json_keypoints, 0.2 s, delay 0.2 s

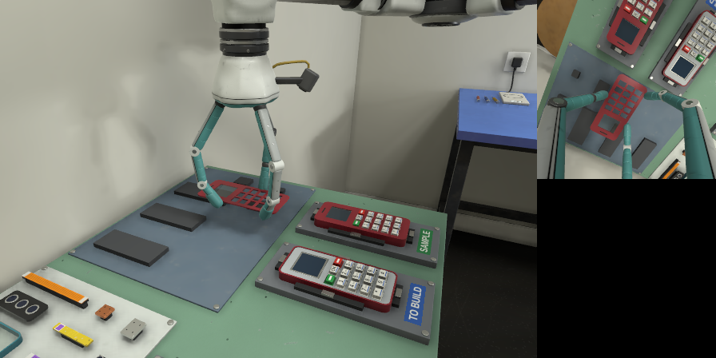R 497 134 854, 1 0 -100, -42 91 0, 76, tips 0 -46 199, 37 23 199, -37 23 199. Base. Camera 116 402 1105, 70 -57 -43, -63 -78 -1
{"arm": {"points": [496.0, 133.7, 973.6, 517.2, 90.6, 853.6, 476.5, 177.5, 853.6], "thumb": [0.0, -46.2, 199.5], "index": [36.8, 23.0, 199.2], "middle": [-36.9, 23.1, 199.1]}, "base": [0.0, 0.0, 0.000]}

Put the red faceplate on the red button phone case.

{"arm": {"points": [362.5, 129.8, 972.7, 379.6, 92.5, 852.6, 344.5, 167.3, 852.8], "thumb": [0.0, -43.3, 199.6], "index": [37.9, 20.4, 199.3], "middle": [-37.8, 20.9, 199.2]}, "base": [-0.1, 0.0, 0.000]}
